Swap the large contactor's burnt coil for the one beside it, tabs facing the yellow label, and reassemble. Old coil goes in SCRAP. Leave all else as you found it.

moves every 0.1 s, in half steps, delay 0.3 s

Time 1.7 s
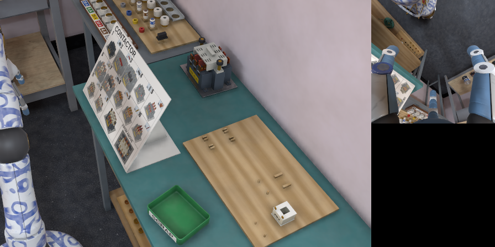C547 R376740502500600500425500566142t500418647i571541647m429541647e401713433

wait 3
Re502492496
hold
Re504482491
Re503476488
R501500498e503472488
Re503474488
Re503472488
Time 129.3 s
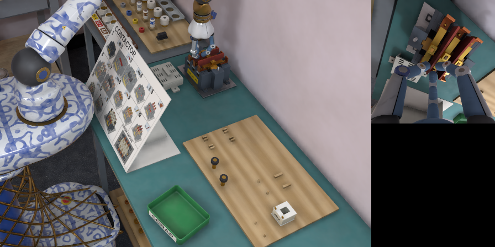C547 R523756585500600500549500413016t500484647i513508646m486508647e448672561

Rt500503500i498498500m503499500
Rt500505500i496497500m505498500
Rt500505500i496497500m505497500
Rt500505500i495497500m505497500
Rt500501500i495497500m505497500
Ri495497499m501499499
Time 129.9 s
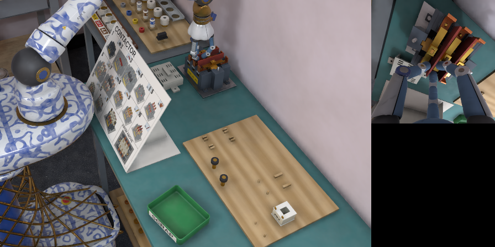C547 R523756585500600500549500413010t500487647i512507647m489507647e448672561

Ri494496499
Rt500508496i494496496m507495496
Rt500513494i490493493m513492493
Rt500516491i486491489m517490489
Rt500515492m515490490
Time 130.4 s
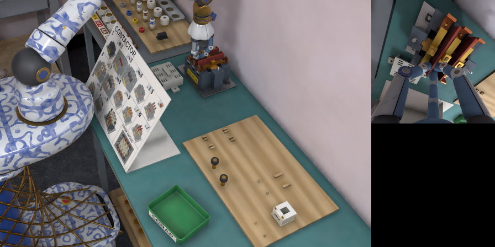C547 R523756585500600500549500413004t500487648i507504647m491505647e448672561

Ri486490490
R501498498t500514493m513490491
R501488498506500502500i487490490
R501474498511500505500
R502456496
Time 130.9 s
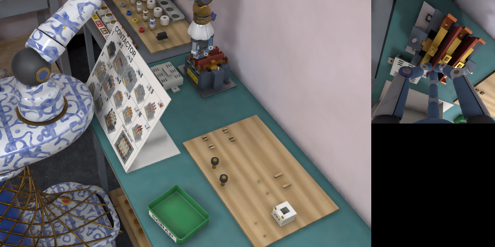C547 R523756585500600501549500413001t500490647i506504646m494504646e448672561

R501448492504500502500
R503452467
R508466434
R513484406
R514500389500502500500i487489490m512489491
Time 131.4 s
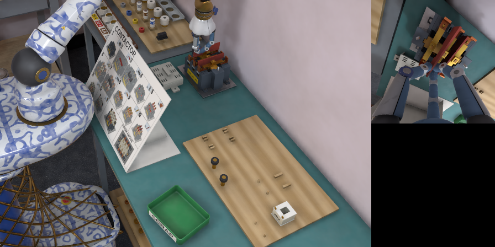C547 R524747584498600506549506413001t500489647i506504646m494504646e448667556

R516510379
R518514375
R517520377
R515524376e525502461
R516524379
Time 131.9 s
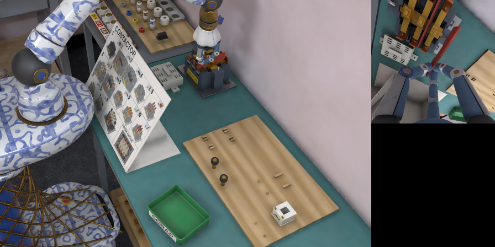C547 R528745556499600507549506413001t500489647i506504646m494504646e451660545

R516526379
R516528379
R516528379t500515492i488488490m512488491
R516530385497502501500
R514536395
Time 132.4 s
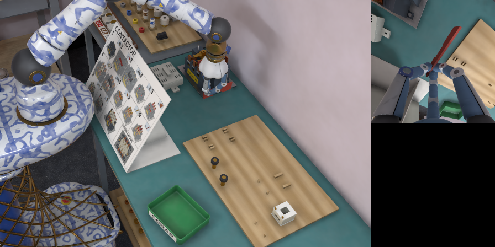C547 R532752524499600507549506413001t500489647i506504646m494504646e459662533

R511548418
R507554442
R503552471m511488492
R499544491
R497526501
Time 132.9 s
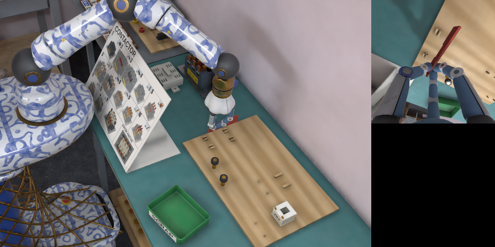C547 R536763497498600506548506412000t500489647i506504646m494504646e468670520

R499508502
hold
hold
R500500500
Ri489488491m510488492
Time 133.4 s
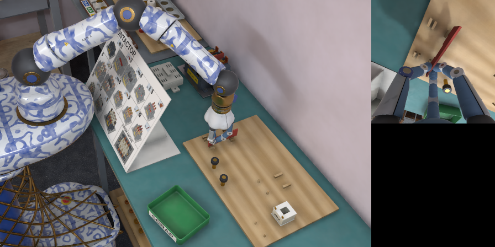C547 R536770495498600506548506412001t500489647i506504646m494504646e470673520

hold
R502500501
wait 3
R497500501
R496500498496500498500
R496500498494502498500
R498502499
R500506500t500516491i490488491m509488492
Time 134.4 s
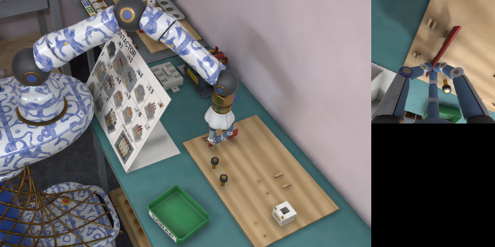C547 R536771495498600505548505412001t500489647i506503646m494503646e470672520

R500506500
R500506500
R500506500
R500506500
R500506500e503508508
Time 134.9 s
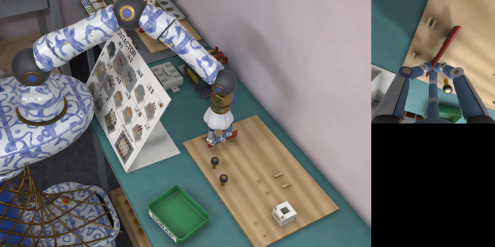C547 R536772495499600503547503412001t500489647i506503646m494503646e470673521

R500508500e503508508
R500508500
hold
R500502500t500517491m508488493
hold
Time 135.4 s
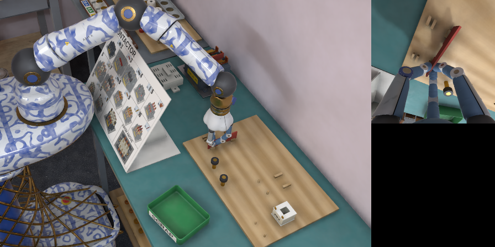C547 R536774495499600503547503412001t500489647i506503646m494503646e470674522

R500500500
hold
Rt500509496i495494496m504494497
Rt500501500i499500500m501500500
R500502500t500499500i501500500m499500500
Rt500499500i501500500m498500500
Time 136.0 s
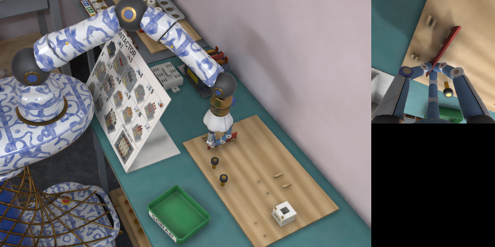C547 R536774495499600503547503412001t500489647i506503646m494504646e471674522

Rt500498499i502500499m498500499
Rt500498499i503501499m497501499
Rt500494499i508504500m492504500
Ri507504500
Rt500499500i504503501m495503501
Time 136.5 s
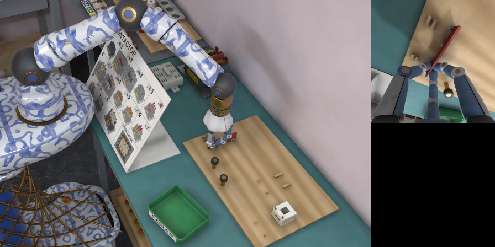C547 R536774495499600503547503412006t500485647i509505646m492505646e471674522

hold
hold
R500498500
R500494500
R500488500
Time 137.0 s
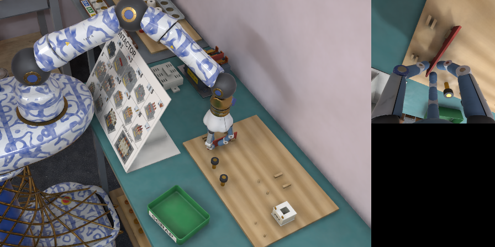C547 R536774495499600503547503412018t500483647i515509647m485509647e471674522

R500474506
R498456514
R495448537
R492452570498498499500
R491460600
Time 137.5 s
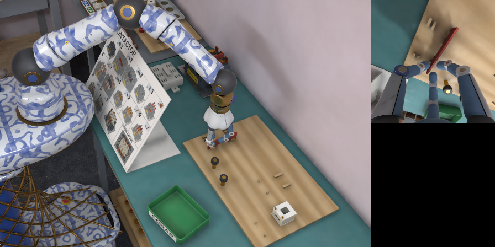C547 R536769496499600503547503412018t500483647i515509647m485509647e469671523

R489468615
R488472621
R490474624
R489476625500498500500
R487476625
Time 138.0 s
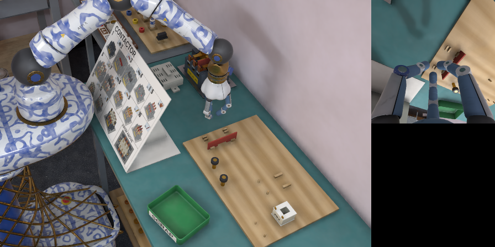C547 R533759522500600502548502412018t500483647i515509647m485509647e460664536

R487474625500498500500
R490476624
R490478622498498499500e481520551
R488482616
R489486599
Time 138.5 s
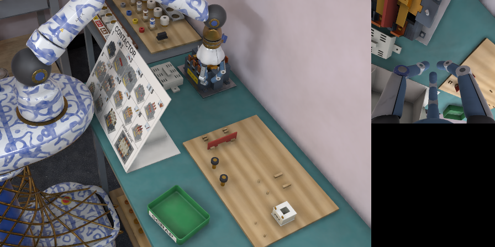C547 R530752555500600501549501413018t500483647i515509647m485509647e453664549

R493492569
R498496540
R499500517
hold
hold
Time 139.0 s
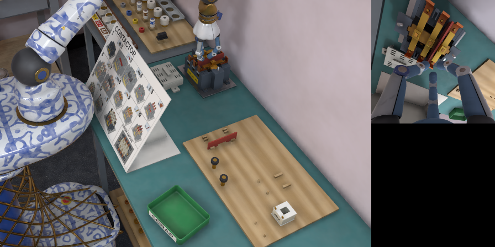C547 R527749577500600500550500413018t500483647i515509647m485509647e450670557

hold
R500518500
R500534500
R500538500
R500528500
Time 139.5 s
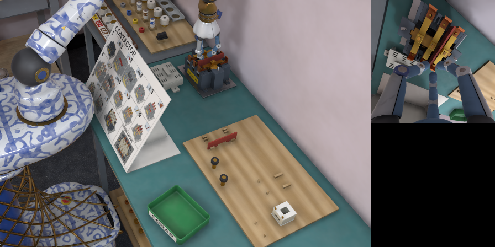C547 R527750578500600500550500413018t500483647i515509647m485509647e450670557

R501516498
R501504498
hold
hold
hold
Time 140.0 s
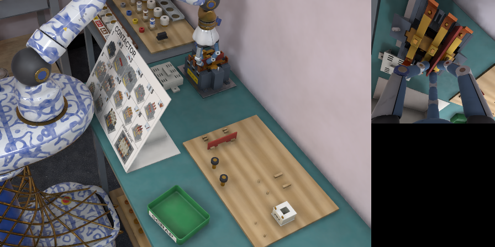C547 R527757578500600501550500413018t500483647i515509647m485509647e451672558

R500500500
Rt500505500i495497500m504497500
hold
Rt500506500i495497500m505497500
Rt500505500i495497500m505498500
Rt500501500i495497500m505497500
Ri494496499m500500499
Rt500505497i496497497m504497497
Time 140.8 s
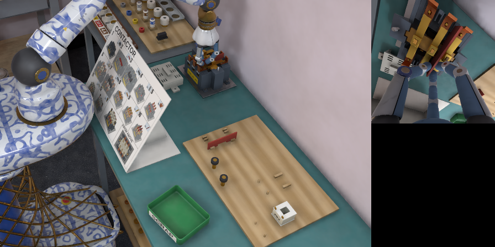C547 R527757578500600501550500413008t500488647i510506647m489506647e451672558

Rt500511495i492494494m509494494
Rt500516492i487491490m514491491
Ri486490489m514490490
Rm513490491
Ri487489490
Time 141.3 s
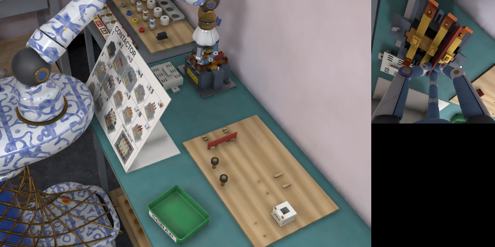C547 R527757578500600501550500413002t500489647i506505647m493505646e451672558

R501492498502500501500
R501482498507500503500
R501466498510500502500
R501452498
R499450487502500501500i485490490m514491491
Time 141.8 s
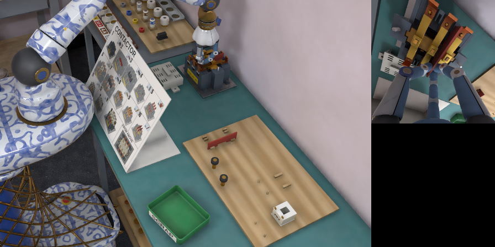C547 R527756578499600502550502413001t500490647i506505646m494505645e452671557

R501460461
R503478430
R504498402499502502500
R504512387
R504520380e510484465
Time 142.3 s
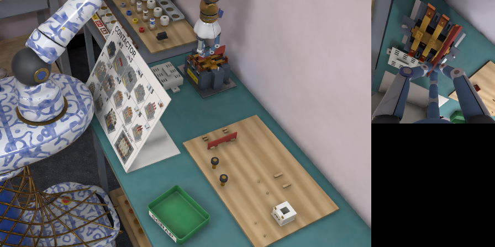C547 R528745572499600506550505413001t500490647i506505646m494505645e451665552

R504524380e513490464
R504526382500502500500e518494462
R504528382
R503530384
R504534387
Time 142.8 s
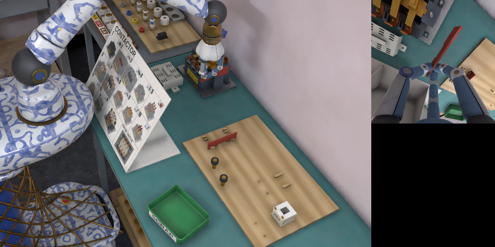C547 R529749542498600506549506413001t500490647i506505646m494505645e454661541

R504538393
R504544406
R502552427
R500552452
R500548478
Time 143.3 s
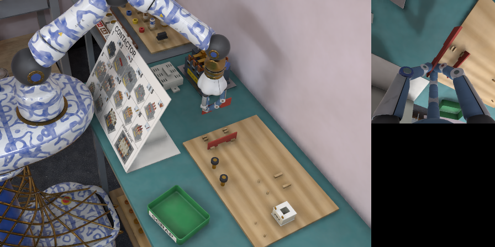C547 R531759512498600506548506413001t500490647i506505646m494505645e462663529

R500534496
hold
hold
hold
hold
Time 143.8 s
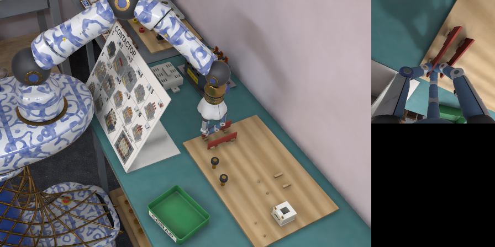C547 R531770504498600506548506413001t500490647i506505646m494505645e466668526

R500500500
R497502501497502497500
R497504503495502496500
R498506504
R499506502
R500506500
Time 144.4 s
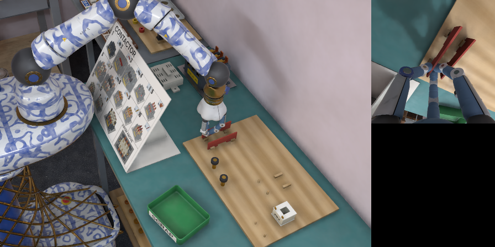C547 R531771504500600505547504412001t500490647i506505646m494505645e465667527

R500506500
R500506500
R500506500
R500506500
R500508500
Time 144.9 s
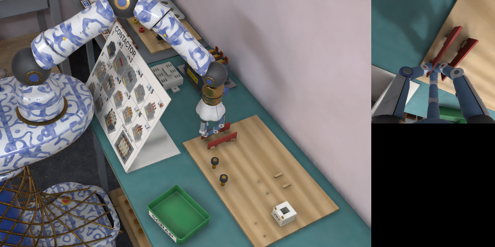C547 R531773504500600504547503412001t500490647i506505646m494505645e466668528

R500508500
R500506500
hold
R500502500
hold
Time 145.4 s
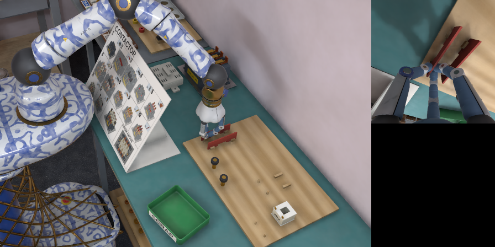C547 R531774504500600504547503412001t500490647i506505646m494505645e466669528

hold
Rt500507497i492495495m507495496
Rt500501500i499500500m501500500
Rt500499500i501500500m499500500
Rt500499500i501500500m499501500
Rt500498499i502501499m498501499
R498502499t500498499i502501499m498501499
Rt500494499i508503499m495502500
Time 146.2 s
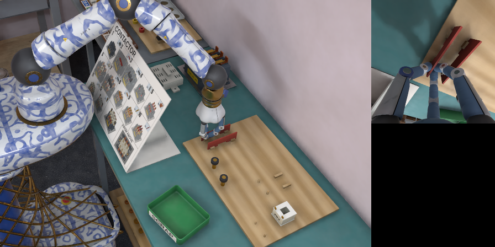C547 R531774504500600504547503412004t500488647i507506647m493506646e466669528

R500500500t500496500i507503500m494502501
Ri505502501
hold
hold
R500498500i500499500
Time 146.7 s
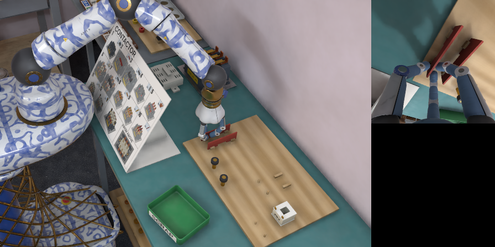C547 R531775504500600504547503412016t500483646i513509646m487508646e466669528

R500494500
R500488500
R500474504500498500500
R499456513500494500500
R501446535498480499500
R502450568498462499500
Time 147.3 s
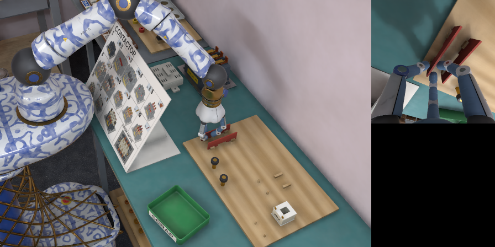C547 R531773504500600504547503412018t500483647i515508646m486509646e465668528

R503460597498446499500e473484539
R502470614498436499500
R503476623498432499500
R504478625498430499500
R504480625498430499500
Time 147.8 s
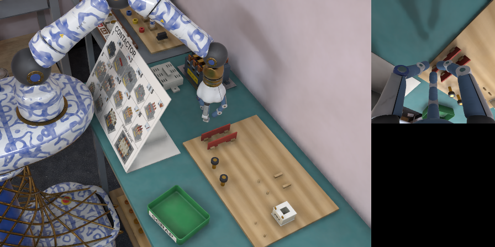C547 R531761521501600503573501431018t500483647i515508646m486509646e458662535

R501480626498430499500
R502478624499430502500
R502480624499430502500
R504482621500434500500
R502484614498438499500
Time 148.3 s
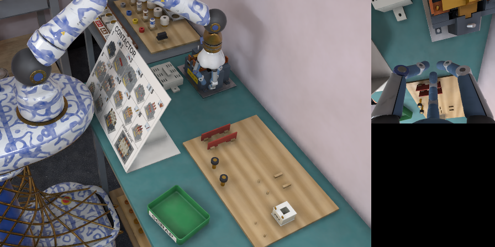C547 R531755554501600501599499490018t500483647i515508646m486509646e456664544

R502490594500448500500
R500496567500462500500
R502498538500478500500
R500498515
hold
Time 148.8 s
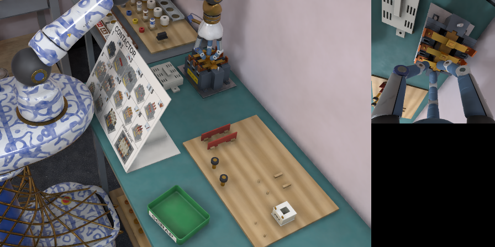C547 R531751583500600500590500543018t500483647i515508646m486509646e458675552

R498500499502500501500
hold
hold
R501508498t500495500i504503500m495502500
R501516498
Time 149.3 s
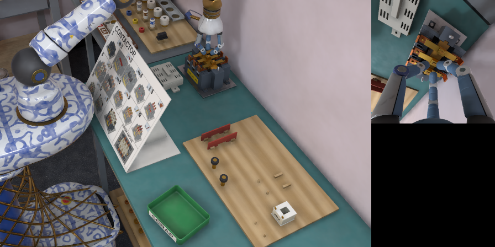C547 R531751586500600500587500549018t500483647i515508646m486509646e459676552

R500522500i504502500
R500522500t500499500
R500520500
R500516500
hold
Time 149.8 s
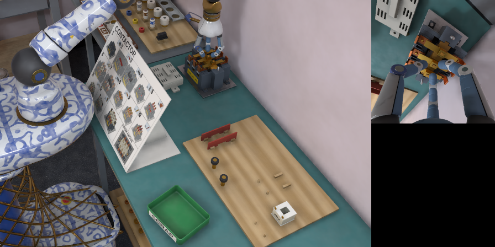C547 R531755586500600500587500549027t500478647i518511646m481511646e459677553

R498504499
hold
R500502500i502500501m499501501
Ri503500501m498501501
Rt500503500i500499501m500499501
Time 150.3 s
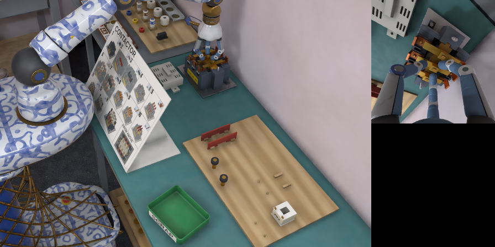C547 R531757586500600500587500549026t500478647i517511646m482511646e459677553

Rt500505500i498498501m503498501
Rt500505500i498498501
Rt500505500i497497500m504497500
Rt500505500i496497500m505497500
Rt500505500i496497500m505497500
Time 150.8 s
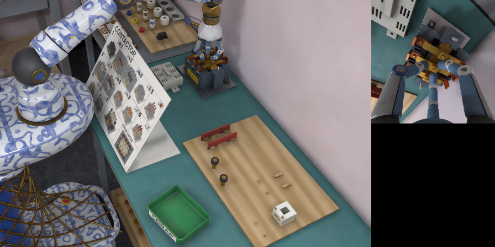C547 R531757586500600500587500549020t500482647i515509647m484510647e459678553

Rt500505500i500501500m500500499
Rt500502499i496498498m504497498
Rt500505497i490495495m510494495
Rt500508495i485492492m515492492
R500498500501500498500t500510495i485492492m516493492
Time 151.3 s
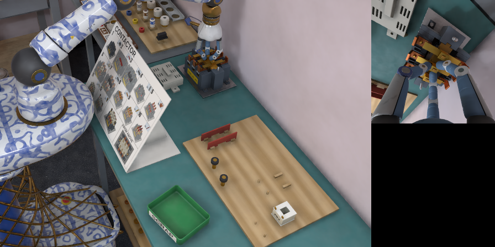C547 R531757586500600500587500549013t500488647i514508647m486508647e459678553

R498488499502502494500
R496476498504504491500t500508496m515494492
R496462498505504493500i485493492
R497454497
R498452488500500500500
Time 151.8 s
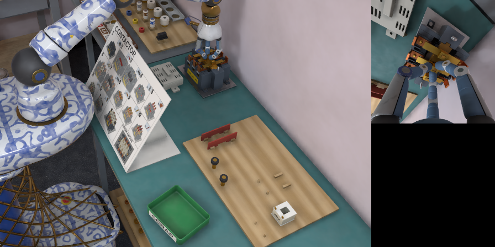C547 R531755586503600502588496548010t500489646i513506647m488506647e457674552

R497454477
R492474447e482462482
R488500415e479454472
R484520394
R482532386
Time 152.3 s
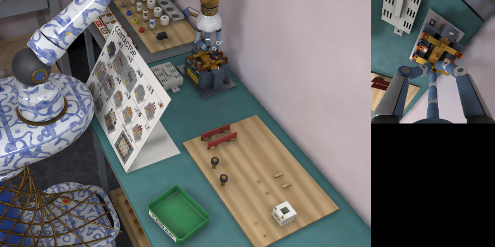C547 R530745580505600502588495547010t500489646i513506646m488506647e453665549

R481540384i484494492m516495492
R481544386
R482546386
R484548389
R484552394
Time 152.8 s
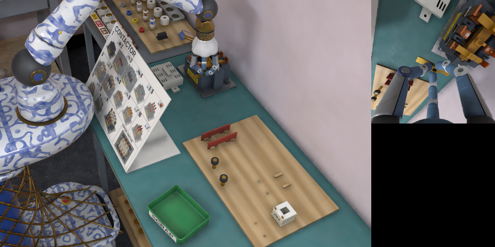C547 R526754551505600503588494548010t500489646i513506647m488506647e451655538

R483554402
R486558418
R491562440
R495558465i483495491
R496546488
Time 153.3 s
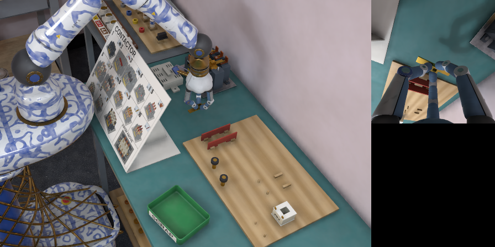C547 R522768524505600503588494548010t500489646i513506647m488507647e455655526

R498526499
hold
R500498500500502500500
hold
hold
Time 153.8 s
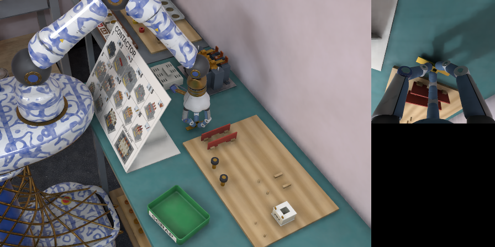C547 R521778520505600503588495548010t500489646i513507647m488507647e460660524

R500500500
R500504500499498502500
R502506501496496505500
R502506501t500506497m516496492
R500506500
R498506499
